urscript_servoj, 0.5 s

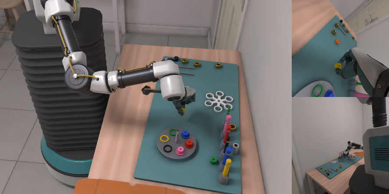R joints 21 57 85 87 -83 -76, 471 -477 73, 20 -8 -98, 35 94 0, 6, tips 15 32 124, 15 62 125, 7 44 63, -10 42 56, -22 42 51. Torso joints 315. Base. Camera 257 -1328 970, 6 72 -69, 100 -8 0
servoj([0.3713, 0.9898, 1.4751, 1.5258, -1.4504, -1.3280])
rq_move(238)
set_thumb([0.015, 0.032, 0.124])
set_index([0.015, 0.062, 0.125])
set_middle([0.007, 0.044, 0.063])
set_ring([-0.010, 0.042, 0.056])
set_little([-0.022, 0.042, 0.051])
set_torso([0.315])
set_base([0.000, 0.000, 0.0000])

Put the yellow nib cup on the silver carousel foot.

servoj([0.3272, 1.1607, 1.1880, 1.7594, -1.5771, -1.7575])
rq_move(255)
set_thumb([0.016, 0.046, 0.120])
set_index([0.017, 0.048, 0.120])
set_middle([0.007, 0.045, 0.063])
set_ring([-0.011, 0.044, 0.055])
set_little([-0.021, 0.041, 0.052])
